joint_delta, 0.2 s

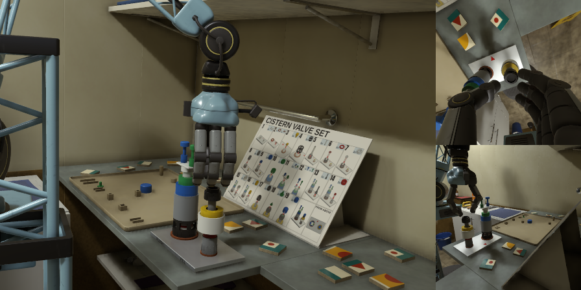R joints 26 18 -73 124 22 52 85, 66 -476 197, 0 0 -100, -96 27 0, 35, tips 0 -29 176, 30 27 178, 0 29 178, -30 27 178. Torso joints 500. Base. Camera -818 -86 447, 89 -41 -19, -40 -91 6

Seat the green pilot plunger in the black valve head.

R431455454504446512521486t500505500i500496500m500492500r500495500 B500500500
